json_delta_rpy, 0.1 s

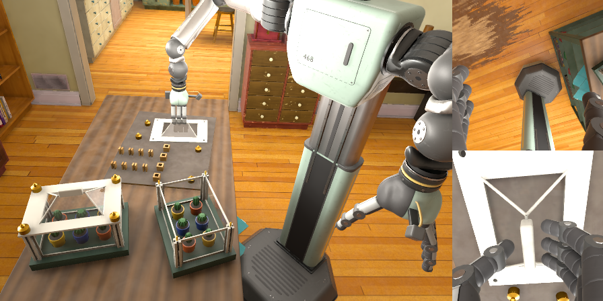R 241 -561 73, 0 0 -100, 63 77 0, 31, tips 0 -25 145, 23 24 146, 0 24 146, -23 23 147. L 449 381 377, -1 0 -100, 40 -92 0, 126, tips 0 76 145, 23 -74 147, 0 -74 147, -23 -74 147. Base. Camera 931 440 847, -56 -56 -61, -74 67 6

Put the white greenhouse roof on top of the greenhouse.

{"right": {"position": {"x": 0.1, "y": -0.3, "z": -0.8}, "grip": 0.21, "thumb": {"thumb_x": 0.0, "thumb_y": -5.3, "thumb_z": 2.0}, "index": {"index_x": 0.0, "index_y": 1.9, "index_z": 1.0}, "middle": {"middle_x": 0.0, "middle_y": 1.6, "middle_z": 1.0}, "ring": {"ring_x": 0.0, "ring_y": 1.8, "ring_z": 1.2}}}
